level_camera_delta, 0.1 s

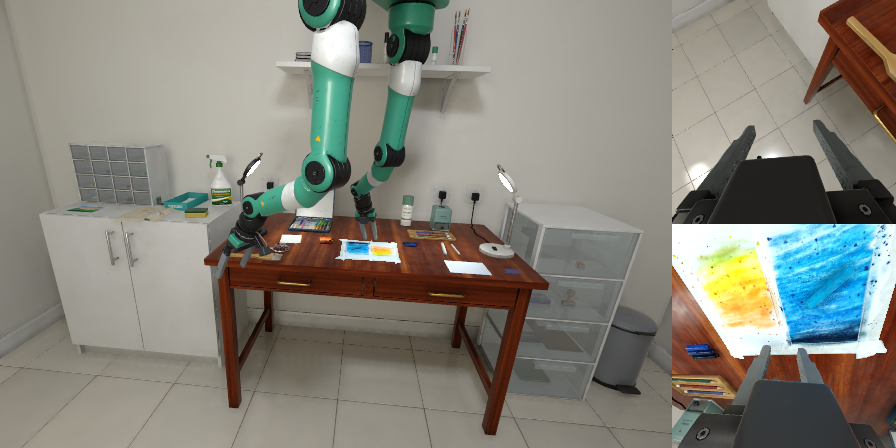R 166 481 1313, 25 92 29, -92 13 38, 36. L -293 434 869, -41 88 25, 53 0 85, 80. Base. Camera 517, 1 31 95, 100 -4 0

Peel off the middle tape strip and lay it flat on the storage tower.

R501499500495476487500 L500500500 B500500500
